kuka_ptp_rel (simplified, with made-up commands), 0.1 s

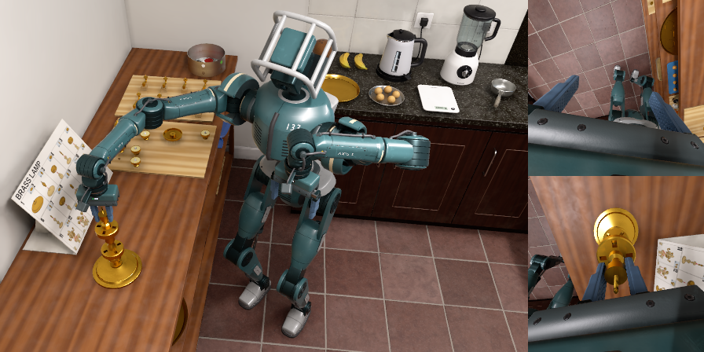R joints 98 27 -98 43 -82 92 -20, 627 -284 263, 0 0 -100, 60 -80 0, 29. L joints 147 47 -119 105 129 -97 50, 381 228 443, 0 0 -100, 0 -100 0, 110. Torso joints 423. Base. Camera 1208 657 1407, -62 -39 -68, -57 82 4

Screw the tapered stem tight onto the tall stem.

R: PTP_REL {A1 0.02, A2 0.00, A3 -0.20, A4 0.02, A5 0.15, A6 -0.12, A7 12.09}
R: GRIP(22.3)
